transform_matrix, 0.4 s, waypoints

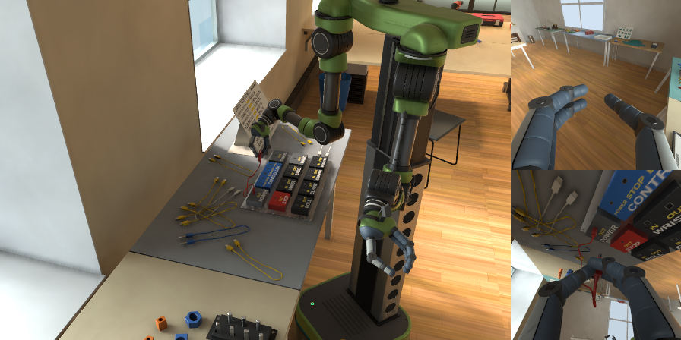R 286 -442 193, 37 54 -76, -93 28 -25, 0, tips 0 -8 144, 12 -2 142, -12 13 147. L 470 638 512, 15 92 -35, 98 -19 -8, 24, tips 0 21 145, 12 -20 146, -12 -20 146. Base. Camera 1117 1204 1313, -37 -75 -55, -89 45 -2
right matrix: -0.080 -0.925 0.370 0.286 -0.795 0.283 0.537 -0.442 -0.602 -0.251 -0.758 0.193; gripper: 0.000; thumb: 0.000 -0.008 0.144; index: 0.012 -0.002 0.142; middle: -0.012 0.013 0.147
left matrix: 0.144 0.978 0.153 0.470 0.328 -0.193 0.925 0.638 0.934 -0.083 -0.349 0.512; gripper: 0.024; thumb: 0.000 0.021 0.145; index: 0.012 -0.020 0.146; middle: -0.012 -0.020 0.146
base: 0.000 0.000 0.000

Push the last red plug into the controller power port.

right matrix: -0.117 -0.903 0.414 0.283 -0.778 0.342 0.527 -0.447 -0.617 -0.261 -0.743 0.190; gripper: 0.001; thumb: 0.000 0.000 0.142; index: 0.012 -0.001 0.142; middle: -0.012 -0.006 0.138
left matrix: 0.145 0.978 0.153 0.470 0.327 -0.193 0.925 0.638 0.934 -0.084 -0.348 0.512
